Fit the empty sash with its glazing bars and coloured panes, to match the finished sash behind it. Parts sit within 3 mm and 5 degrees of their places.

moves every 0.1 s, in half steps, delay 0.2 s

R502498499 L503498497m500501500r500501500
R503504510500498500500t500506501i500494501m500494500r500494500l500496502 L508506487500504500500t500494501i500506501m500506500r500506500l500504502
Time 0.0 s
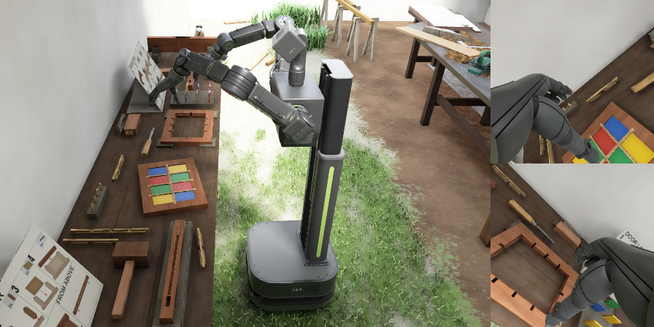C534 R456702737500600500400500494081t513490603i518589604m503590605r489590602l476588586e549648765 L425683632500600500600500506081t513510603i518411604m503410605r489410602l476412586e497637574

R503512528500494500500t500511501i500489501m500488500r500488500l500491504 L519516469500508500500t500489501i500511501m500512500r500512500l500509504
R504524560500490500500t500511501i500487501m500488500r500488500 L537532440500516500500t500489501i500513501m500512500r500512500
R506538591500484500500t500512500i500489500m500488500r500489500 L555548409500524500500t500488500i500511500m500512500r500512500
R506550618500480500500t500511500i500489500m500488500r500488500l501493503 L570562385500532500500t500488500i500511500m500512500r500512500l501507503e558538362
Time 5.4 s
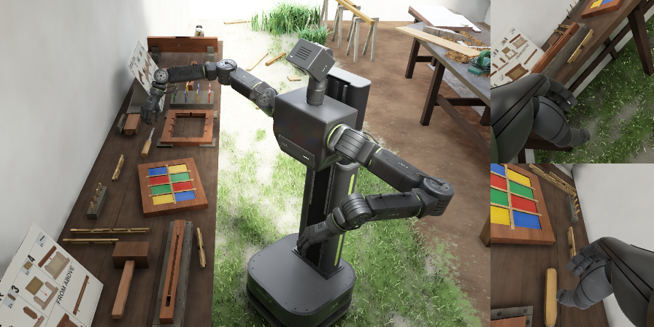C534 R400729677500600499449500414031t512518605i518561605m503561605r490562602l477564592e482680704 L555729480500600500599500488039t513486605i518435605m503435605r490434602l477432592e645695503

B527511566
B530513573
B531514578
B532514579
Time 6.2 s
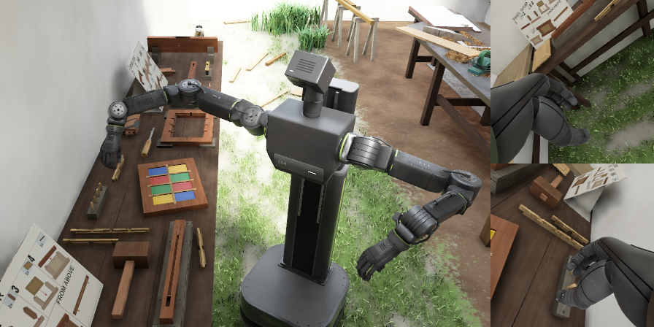C534 R380729586501600500484500401031t512518605i518561605m503561605r490562602l477564592e447680642 L595729459500600500597500525039t513486605i518435605m503435605r490434602l477432592e671695514

B518507546
B513505532
B507503518
hold
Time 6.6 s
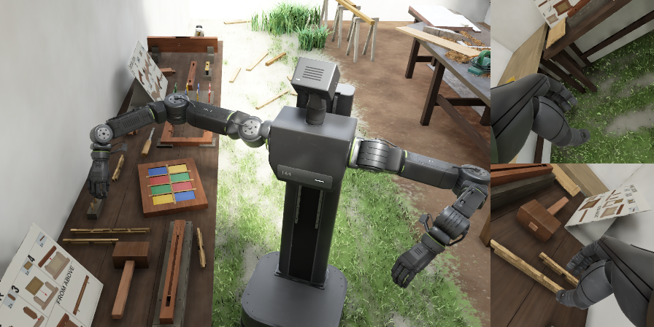C534 R382729544500600500501500400031t512518605i518561605m503561605r490562602l477564592e439680610 L616729455500600500591500541039t513486605i518435605m503435605r490434602l477432592e682695522

hold
hold
hold
hold
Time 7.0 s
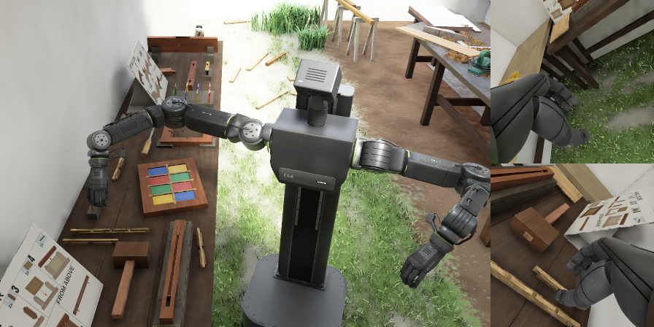C534 R384729536500600500504500400031t512518605i518561605m503561605r490562602l477564592e438680604 L620729456500600500590500544039t513486605i518435605m503435605r490434602l477432592e684695524

hold
hold
hold
R503522501
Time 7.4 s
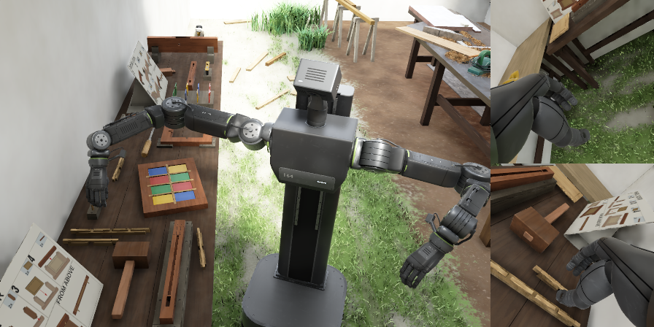C534 R384729536500600500504500400031t512518605i518561605m503561605r490562602l477564592e438680604 L620729455500600500590500543039t513486605i518435605m503435605r490434602l477432592e684695524

R502548499
R502584499
R502606499
R503602501
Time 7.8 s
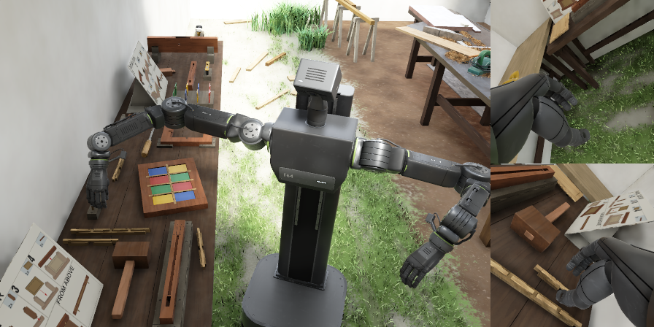C534 R384732536500600500504500400031t512518605i518561605m503561605r490562602l477564592e438680604 L620729455500600500590500543039t513486605i518435605m503435605r490434602l477432592e684695524

R503582501
R503550501
R501524504501500502500
hold
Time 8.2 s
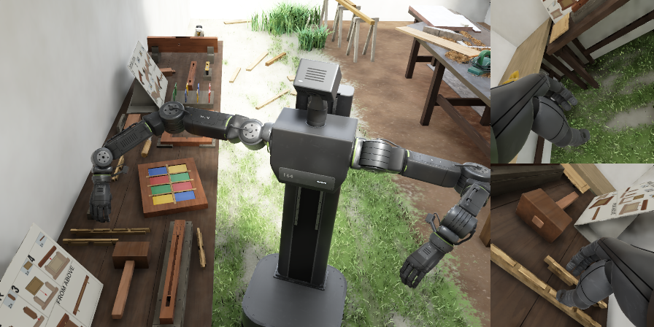C534 R384747536501600500504500400031t512518605i518561605m503561605r490562602l477564592e437684602 L620729455500600500590500543039t513486605i518435605m503435605r490434602l477432592e684695524

hold
hold
hold
R503518501i500499500m500499500r500499500l500499500
R501540502
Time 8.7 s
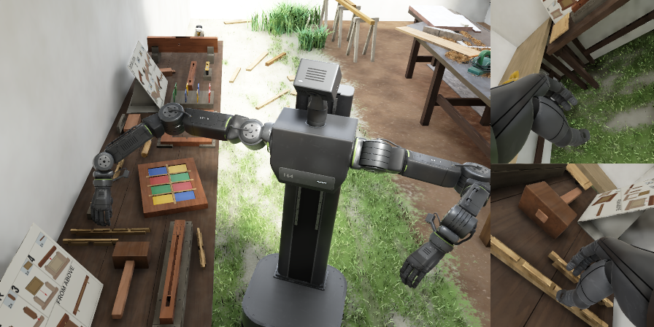C534 R384751536500600500504500400031t512518605i518561605m503561605r490562602l477564592e437685601 L620729455500600500590500544039t513486605i518435605m503435605r490434602l477432592e684695524

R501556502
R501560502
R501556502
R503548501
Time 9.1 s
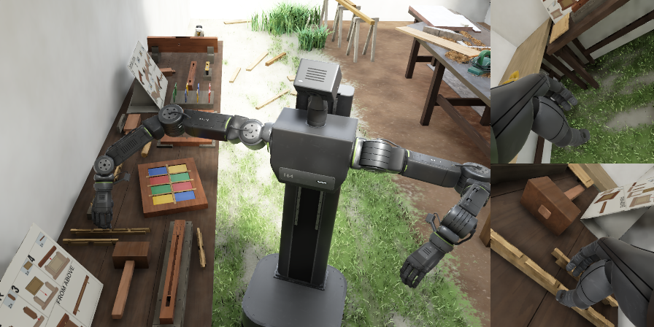C534 R384755536500600500504500400030t512518605i518560605m503561605r490561602l477563592e436686600 L620729455500600500590500544039t513486605i518435605m503435605r490434602l477432592e684695524

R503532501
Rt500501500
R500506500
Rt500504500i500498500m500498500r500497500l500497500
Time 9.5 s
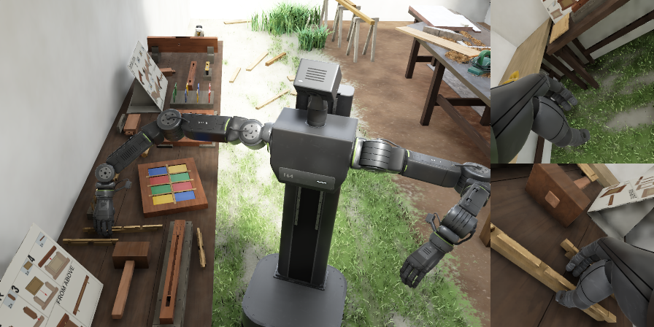C534 R384763536500600500504500400031t512517605i518560605m503560605r490561602l477563592e436690597 L620729456500600500590500543039t513486605i518435605m503435605r490434602l477432592e684695524

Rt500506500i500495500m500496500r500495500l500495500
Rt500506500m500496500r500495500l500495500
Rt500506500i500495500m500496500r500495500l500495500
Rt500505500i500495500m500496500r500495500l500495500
